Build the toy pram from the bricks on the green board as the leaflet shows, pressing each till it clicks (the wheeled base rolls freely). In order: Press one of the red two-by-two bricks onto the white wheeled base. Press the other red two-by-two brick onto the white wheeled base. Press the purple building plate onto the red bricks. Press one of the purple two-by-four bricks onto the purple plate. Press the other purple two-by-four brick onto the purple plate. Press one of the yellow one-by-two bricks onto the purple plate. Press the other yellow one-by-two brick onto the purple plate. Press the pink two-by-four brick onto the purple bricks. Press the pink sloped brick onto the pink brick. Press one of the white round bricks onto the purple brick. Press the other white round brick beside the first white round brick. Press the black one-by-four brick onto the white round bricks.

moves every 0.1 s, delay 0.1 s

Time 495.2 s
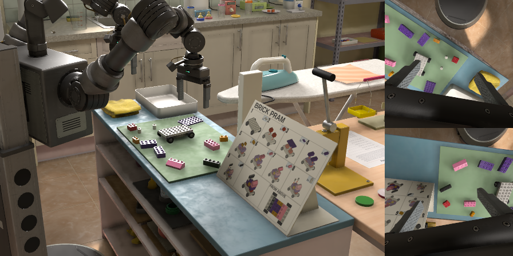C522 R503653663500600500427500569110e476569607 L434644734500600500427500569110e369555750

hold
B502500494
B508500481
B515500463
R502501499 B521499448
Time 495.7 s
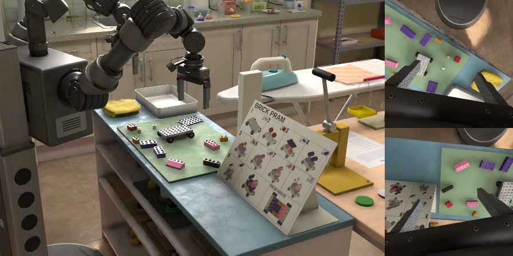C522 R503652660500600500430500571110e476569605 L437644733500600500430500571110e372555751

L503501499 B524499440
B524499441
B521499447
B515499461
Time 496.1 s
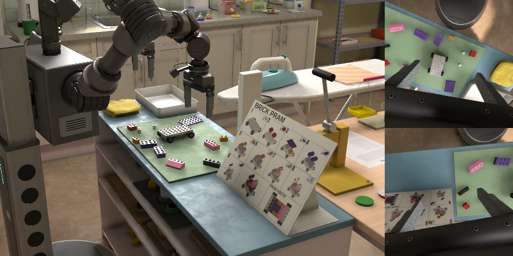C522 R507653641500600500444500583110e470569593 L456644725500600500444500583110e393556754

L498499501 B509500478
R498499501
R499499502 L498499502
hold
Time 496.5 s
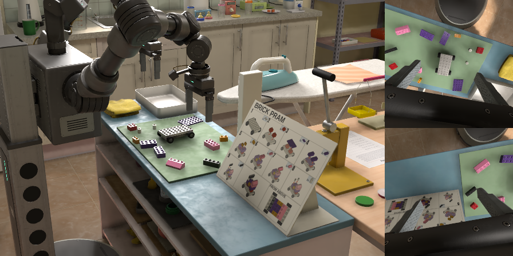C522 R507653635500600500449500586110e466569587 L461644722500600500449500586110e403555755

hold
hold
hold
hold
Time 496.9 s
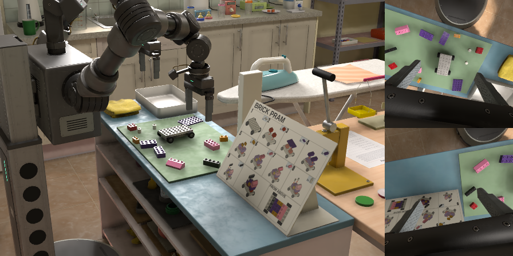C522 R507653635500600500448500586110e467569588 L460644722500600500448500586110e402555755

hold
R500498500 L500498500
R500493500e500493500 L500493500e500493500
R500485500e500484500 L500485500e500484500
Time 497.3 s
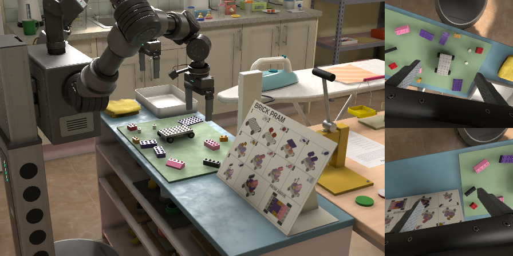C522 R507652636500600500448500586110e467569588 L460644722500600500448500586110e402555755

R499477500e500477500 L499477500e500477500
R499471500e498474501 L499472500e498475500
R499472500e498475501 L499473500e498476500
R500474501e499476501 L500474500e499477500
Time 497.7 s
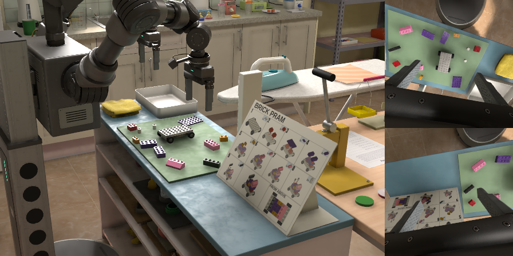C522 R507642635500600500448500586110e466560588 L460634722500600500448500586110e402547755

R500478500e501478500 L500477500e500477500
R500478500e500478500 L500477501e500477500
R500478500e500478500 L500478501e500477500
R500478500e500478500 L500478500e500478500
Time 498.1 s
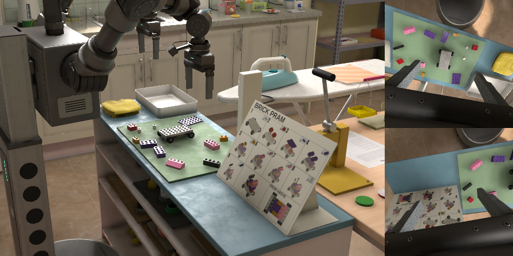C522 R507633635500600500448500586110e466551588 L460624722500600500448500586110e401538755

R500480500e501479500 L500481500e501479500
R500485500e504482499 L500486500e504481501
L500493500
hold
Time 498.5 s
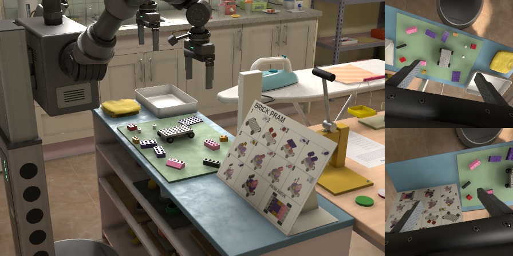C522 R507626635500600500448500586110e466543588 L460617722500600500448500586110e402530755

L500500500
hold
hold
hold
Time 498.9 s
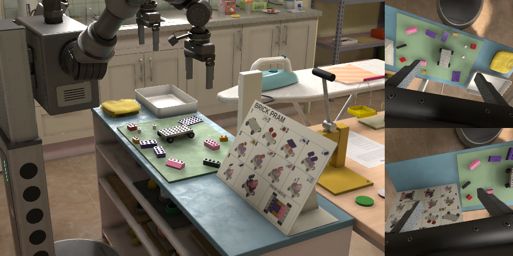C522 R507626635500600500448500586110e467542588 L460618722500600500448500586110e402529755

R501512494502494495460 L496512505500496500460
R502525487504486491460 L493526511500491500460
R502540480505476489460 L488543517500483500460
R501548475503468488460 L485553521500476500460
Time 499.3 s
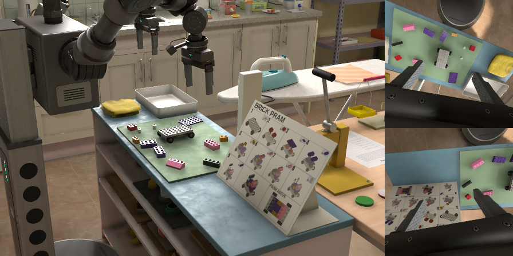C522 R508632632508600504438502578089e467546582 L458624725500600500441500581093e404530758

R501553473500460487462 L483561525500469500460
R501553473497456486500 L483562526500465500472e525526527
R501549476495456487500 L484558524500464500500e524527522
R500545478493457488500e487543473 L484552521500465500500e522528520
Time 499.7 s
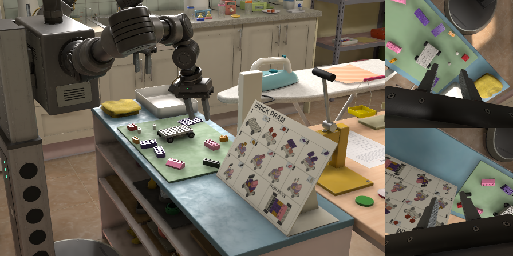C522 R508654622521597512407515534043e466570562 L452649735500600500413500549043e413539770

R499545478491455488500e483519483 L484553522500465500500e523532521
R499548478489452487500e483509488 L483556524500463500500e525537521
R498550487487449487500 L483560526500461500500e526548529
R497550502486447488500 L483561526500462500500e523561538
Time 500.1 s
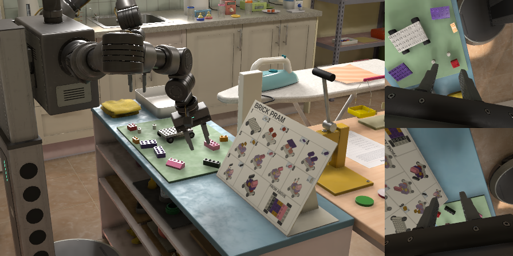C522 R509673613528595517410532470043e461582554 L445671743500600500400500500043e422552778

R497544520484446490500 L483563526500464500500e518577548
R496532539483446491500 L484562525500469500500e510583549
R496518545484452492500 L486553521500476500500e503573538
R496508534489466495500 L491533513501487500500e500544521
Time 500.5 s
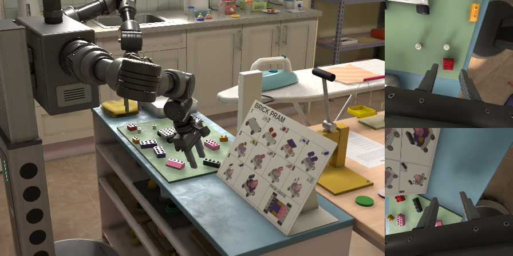C522 R507689623528594518461528412043e470599555 L438696753499600499411499455043e429581796

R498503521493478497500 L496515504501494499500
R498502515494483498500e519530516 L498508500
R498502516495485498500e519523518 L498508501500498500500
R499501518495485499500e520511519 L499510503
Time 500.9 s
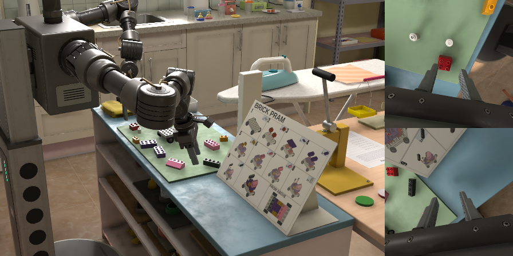C522 R506690632527595517493519402043e480619561 L437703755500600500415500447043e429594802

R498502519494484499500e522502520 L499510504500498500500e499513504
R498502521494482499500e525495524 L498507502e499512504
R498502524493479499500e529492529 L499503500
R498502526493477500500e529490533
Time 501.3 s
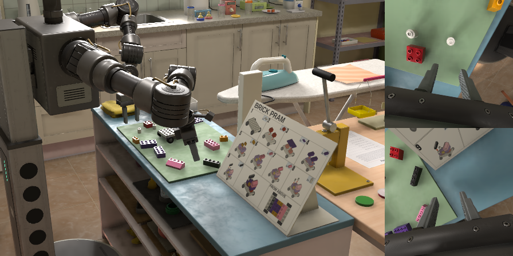C522 R505691641525596515516511402043e489621570 L436707757500600500417500445043e429598803

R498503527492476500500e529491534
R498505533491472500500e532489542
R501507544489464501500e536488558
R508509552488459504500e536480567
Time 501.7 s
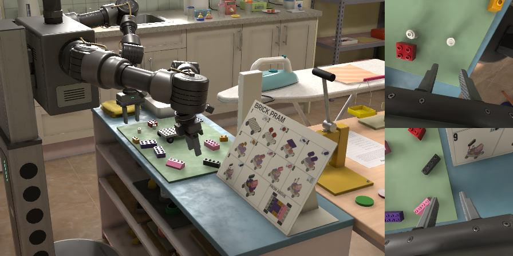C522 R505693653520597512551500414043e501617584 L436707756500600500417500445043e429599803

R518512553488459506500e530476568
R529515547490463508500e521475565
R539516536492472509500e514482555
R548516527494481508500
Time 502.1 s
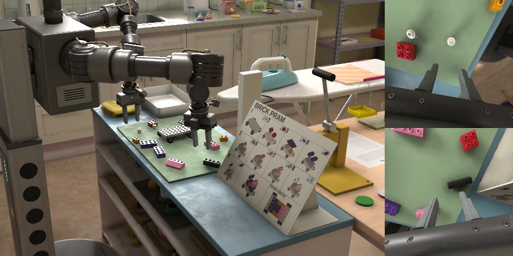C522 R513698673506600503588496453043e513609612 L436707757500600500417500445043e429598803

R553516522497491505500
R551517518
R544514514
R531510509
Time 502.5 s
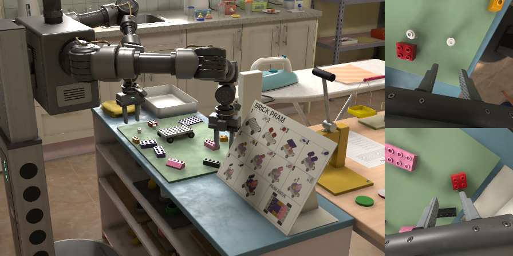C522 R533705682499600499593500464043e515609629 L436707756500600500417500445043e429599803

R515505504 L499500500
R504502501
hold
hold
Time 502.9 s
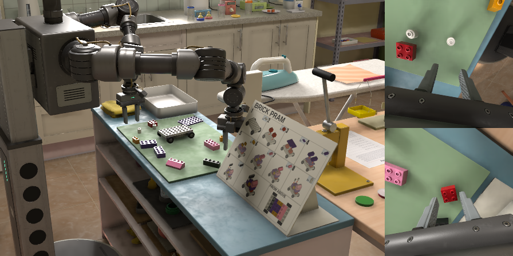C522 R539706684500600500593500464043e516611635 L436707756500600500417500445043e429599803

L511498505
L524496511
L538494518
L545495522
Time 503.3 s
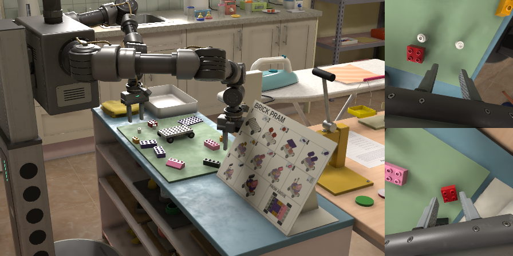C522 R539706684500600500593500464043e516611634 L442706759500600500417500445043e428598804

L541500520
L530506515
L515506507
L506503503
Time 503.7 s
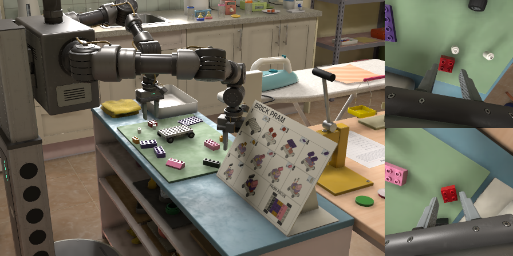C522 R539707684500600500593500464043e516611634 L457706767500600500417500445043e428598805

hold
L499500500
hold
R500506500 L500505500500501500500
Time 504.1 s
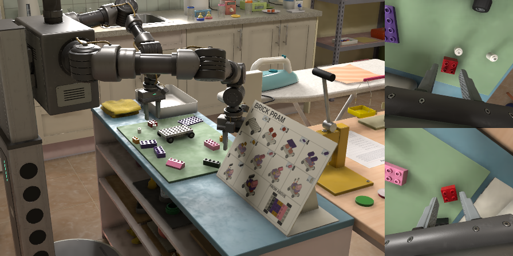C522 R539706684500600500593500464043e516611634 L457707767500600500417500445043e428599805

R500515499 L500515499e502517500
R500519499 L499519499e500524503
R500514499 L500514500
R500507500 L500507501
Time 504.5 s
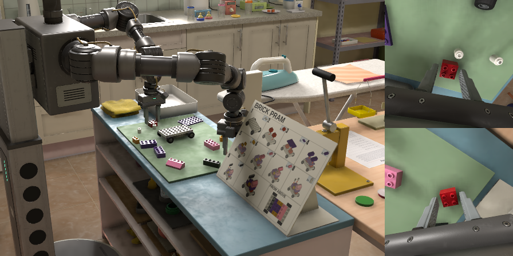C522 R539712683500600500593500464043e516614635 L457712767500600500416500446043e428604805

hold
L499500499
hold
hold
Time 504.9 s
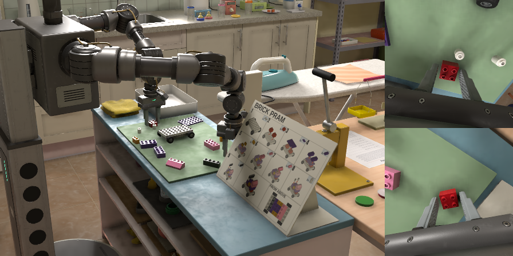C522 R539713683500600500593500464043e515615635 L457713767500600500416500446043e428606805

R500500500500500500475 L500500500500500500475
hold
hold
hold
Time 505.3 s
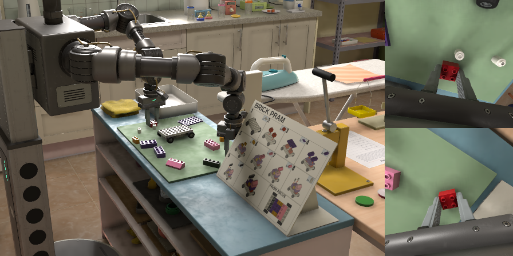C522 R539713683500600500593500464031e515615635 L457713767500600500416500446030e428606805

hold
hold
L500487500
L502473498
L507460488
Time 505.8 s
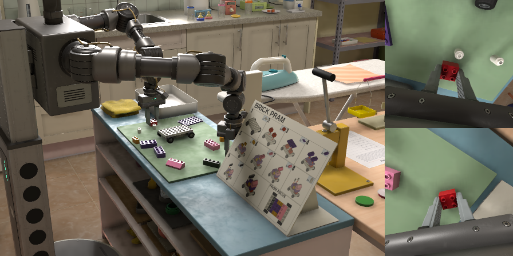C522 R539713684500600500593500464030e515615635 L458710767500600500416500446030e428605805

L514458475
L523469458500501500500
L529488447
L532502441500501500500e532505443
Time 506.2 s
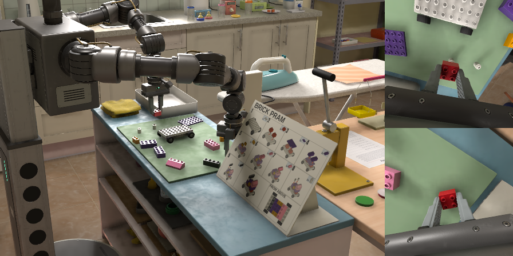C522 R539713683500600500593500464030e515615635 L464696755500600500416500446030e431594799

L531507444500501500500
L524510456
L517512469
L509511485
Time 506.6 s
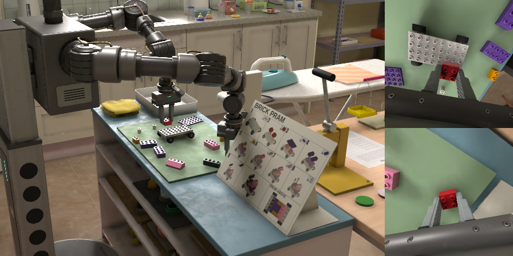C522 R539713683500600500593500464030e515615635 L476699735500600500415500447030e443598778

L503509495
L500505500
L499503501
hold
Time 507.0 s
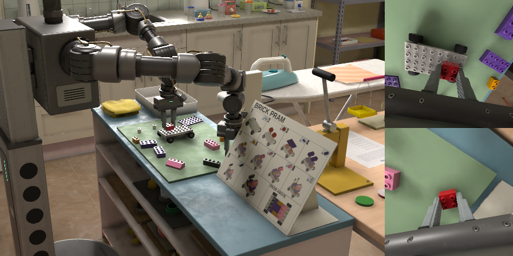C522 R539713684500600500593500464030e515615635 L477702732500600500415500447030e444601773

L500501500
L500500500
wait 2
L500500500
L500501499
L500502499
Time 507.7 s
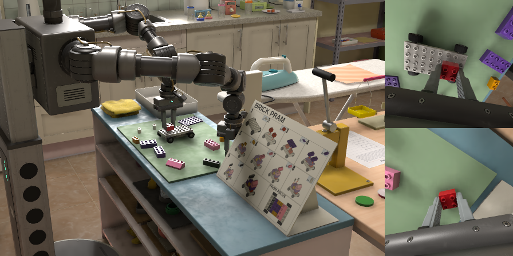C522 R539713683500600500593500464030e515615635 L477703732500600500415500447030e444601773

L500503500
hold
L500502500
hold
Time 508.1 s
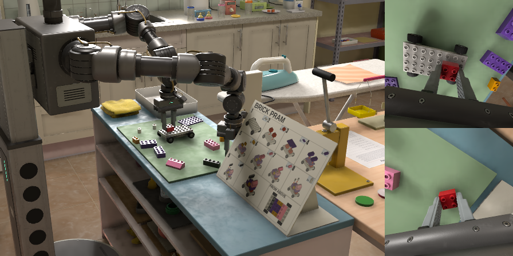C522 R539713683500600500593500464030e515615635 L477704732500600500415500447030e445602773

L500502500
L500504500
L500507500
L499509500
